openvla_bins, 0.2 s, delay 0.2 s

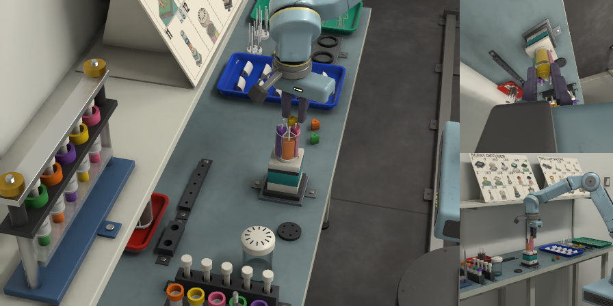R 109 -77 1405, 0 78 63, 86 31 -39, 20. Camera 1001, 0 -78 -63

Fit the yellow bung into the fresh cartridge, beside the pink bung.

128 128 128 128 128 128 59
